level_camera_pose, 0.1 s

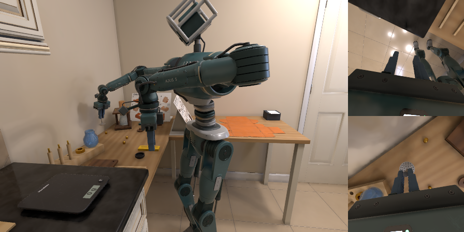R -550 349 1257, -25 96 12, 46 1 89, 11. L -86 265 570, 1 100 0, -5 0 100, 37. Base. Camera 536, -1 28 96, 100 3 0
R363587564475596512546501589011 L478566393501600500495500600037 B500500500

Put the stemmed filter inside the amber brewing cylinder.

R366580576476596513549501587000 L478566392
